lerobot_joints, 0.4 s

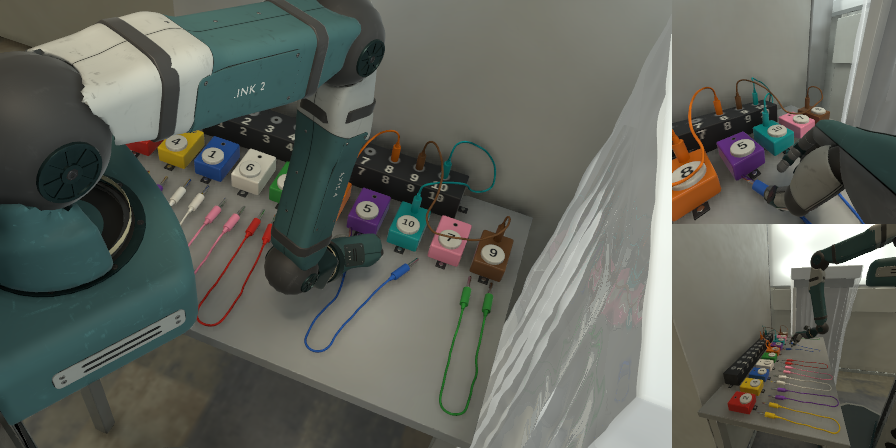R joints -9 94 100 -70 54, 525 112 764, 38 56 -74, 85 -52 5, 11, tips 15 28 124, 15 65 125, 6 44 74. Torso joints 831. Base. Camera -12 -411 1653, 46 48 -75, 79 -60 9
{"j1.pos": -9.3, "j2.pos": 93.7, "j3.pos": 100.1, "j4.pos": -69.9, "j5.pos": 54.2, "grip.pos": 12, "thumb_x.pos": 15.1, "thumb_y.pos": 28.1, "thumb_z.pos": 124.1, "index_x.pos": 15.5, "index_y.pos": 65.4, "index_z.pos": 125.1, "middle_x.pos": 6.5, "middle_y.pos": 43.7, "middle_z.pos": 73.8, "t1.pos": 831.5, "forward.pos": 0.0, "left.pos": 0.0, "turn_left.pos": 0.0}

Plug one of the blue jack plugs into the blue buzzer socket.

{"j1.pos": -10.9, "j2.pos": 98.5, "j3.pos": 92.1, "j4.pos": -66.2, "j5.pos": 53.8, "grip.pos": 12, "thumb_x.pos": 15.1, "thumb_y.pos": 28.2, "thumb_z.pos": 124.1, "index_x.pos": 15.4, "index_y.pos": 65.2, "index_z.pos": 125.1, "middle_x.pos": 6.4, "middle_y.pos": 43.6, "middle_z.pos": 73.8, "t1.pos": 831.5, "forward.pos": 0.0, "left.pos": 0.0, "turn_left.pos": 0.0}
